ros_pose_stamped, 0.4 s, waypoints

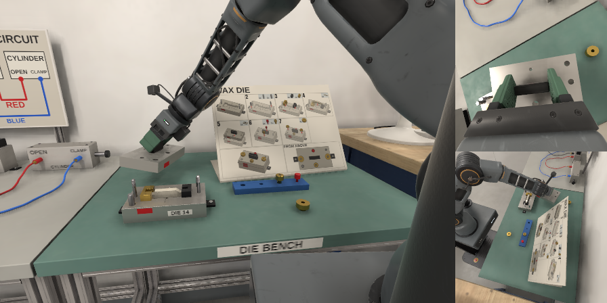R 495 422 123, 11 71 -69, 98 -20 -6, 56. Base. Camera -90 234 276, 95 -2 -30, -2 -100 -1
pose: {position: {x: 0.4955, y: 0.4219, z: 0.1234}, orientation: {x: -0.720, y: -0.573, z: -0.287, w: 0.267}}
gripper: {position: 0.0559}
base: {forward: 0.0000, left: 0.0000, turn_left: 0.000}

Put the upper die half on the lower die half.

pose: {position: {x: 0.4559, y: 0.4031, z: 0.1437}, orientation: {x: -0.823, y: -0.404, z: -0.340, w: 0.208}}
gripper: {position: 0.0459}
base: {forward: 0.0001, left: 0.0000, turn_left: 0.000}
